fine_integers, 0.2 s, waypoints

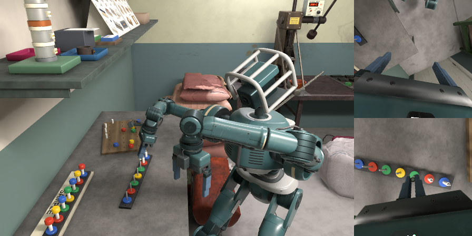R 366 -391 96, 30 -17 -94, -47 -88 1, 11. L 492 43 232, 0 0 -100, 0 100 0, 110. Base. Camera 1004 509 752, -64 -66 -40, -72 70 0
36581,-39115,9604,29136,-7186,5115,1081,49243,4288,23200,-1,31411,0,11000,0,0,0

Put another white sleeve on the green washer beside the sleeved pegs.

36511,-39154,6229,29244,-7149,4987,872,49239,4287,23199,-2,31412,3,11000,0,-5,2
